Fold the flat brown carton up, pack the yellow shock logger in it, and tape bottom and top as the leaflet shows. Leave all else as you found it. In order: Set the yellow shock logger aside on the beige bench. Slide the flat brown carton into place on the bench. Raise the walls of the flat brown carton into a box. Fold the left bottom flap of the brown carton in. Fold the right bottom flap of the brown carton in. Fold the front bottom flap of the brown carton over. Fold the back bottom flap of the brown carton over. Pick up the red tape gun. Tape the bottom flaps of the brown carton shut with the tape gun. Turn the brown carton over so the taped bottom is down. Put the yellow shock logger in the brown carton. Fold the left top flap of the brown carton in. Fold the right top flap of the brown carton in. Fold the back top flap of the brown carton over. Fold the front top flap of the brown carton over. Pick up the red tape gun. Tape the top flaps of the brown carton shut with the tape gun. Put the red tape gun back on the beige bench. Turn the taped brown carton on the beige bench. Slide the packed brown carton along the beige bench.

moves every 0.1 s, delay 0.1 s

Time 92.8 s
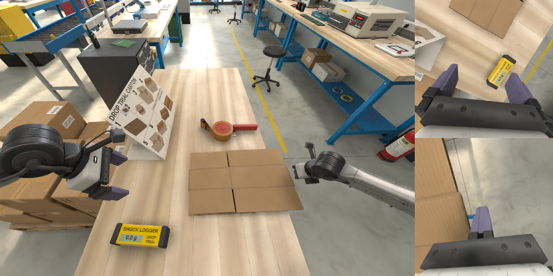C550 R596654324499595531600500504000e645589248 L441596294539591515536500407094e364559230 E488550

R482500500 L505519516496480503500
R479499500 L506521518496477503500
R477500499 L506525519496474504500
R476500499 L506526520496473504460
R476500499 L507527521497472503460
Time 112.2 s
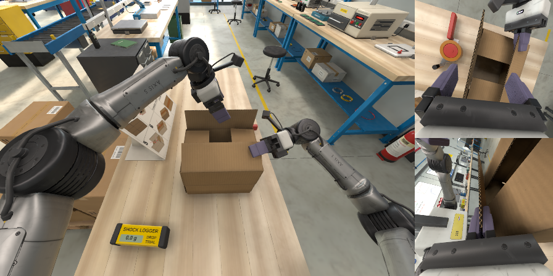C550 R532599317406518470499584554003e621616267 L509579343548587502506499400094e437554279 E488550

L501538489500502507500
L501515483
L499503481
L500502480e483495497
L501503479e483496496
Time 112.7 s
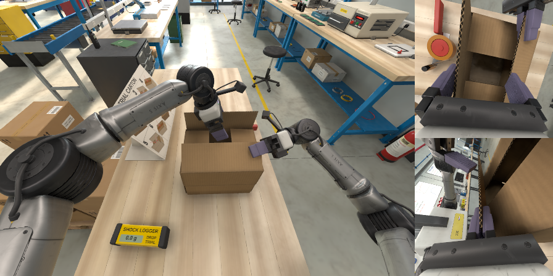C550 R532599316406518469498584553003e621616267 L509592336542591502503501400094e433560279 E488550

R499501501 L502505479
L503506480
L504507482
L503505487
hold
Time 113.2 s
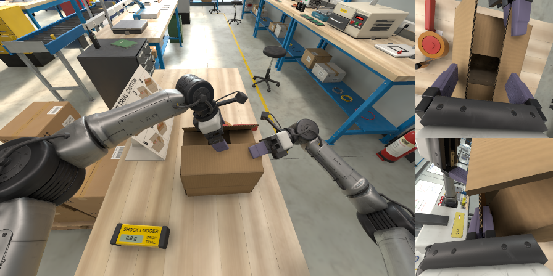C550 R532600316407518468498585553003e620616268 L509594328542591503503502400094e425559278 E488550

hold
hold
R500500503501503500519
hold
R500500503501503501500
R503500503501503501500
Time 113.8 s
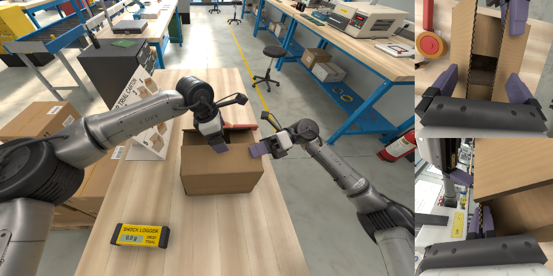C550 R532600316407518468498585553003e620616268 L509594327542591502503501400094e425559278 E488550

R517499502
R533498501 L502502499499500500485
R541497501
R541495500 L501504500499500499490
R538485494 L501507501499500499490
